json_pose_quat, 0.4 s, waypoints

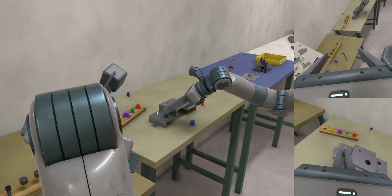R 710 -138 64, 72 24 -65, 32 -95 1, 10. L 460 464 261, 63 -47 -62, -75 -57 -33, 128. Base. Camera 103 716 544, 59 -71 -38, -76 -65 2
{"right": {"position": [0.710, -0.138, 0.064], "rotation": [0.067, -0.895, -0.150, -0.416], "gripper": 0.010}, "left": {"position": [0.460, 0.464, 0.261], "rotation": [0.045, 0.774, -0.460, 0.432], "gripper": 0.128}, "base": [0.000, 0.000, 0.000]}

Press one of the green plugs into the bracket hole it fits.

{"right": {"position": [0.710, -0.138, 0.044], "rotation": [0.068, -0.899, -0.149, -0.406], "gripper": 0.000}, "base": [0.000, 0.000, 0.001]}
